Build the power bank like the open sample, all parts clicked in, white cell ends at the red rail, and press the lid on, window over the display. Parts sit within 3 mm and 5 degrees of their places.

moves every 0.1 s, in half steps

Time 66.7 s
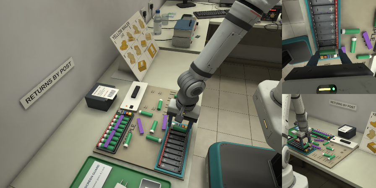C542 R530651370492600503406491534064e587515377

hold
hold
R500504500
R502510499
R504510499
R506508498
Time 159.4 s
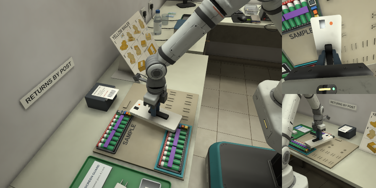C542 R508646388499600500551500586023e577524387

R546500414498608501500
R546500416498608501500
R546500416497606499500
R545498418499600498500
R543500423500594500500
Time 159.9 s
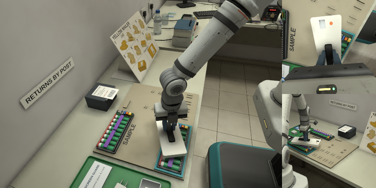C542 R521646364500600500600500500023e583519376

R533502439500576500500
R524504457498554501500
R512512477498530501500
R505518490500514500500
R501520497
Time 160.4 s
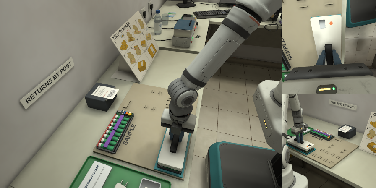C542 R525649356500600500594500466023e584519371

R500520500
R501514502
R500508500
R500502500
hold
hold
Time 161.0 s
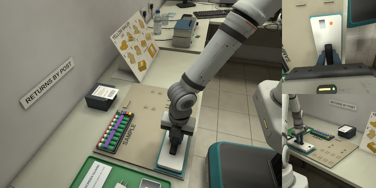C542 R525652356500600500594500466023e582520370

R500502500
R500506500
R500510500
R500512500
R500516500
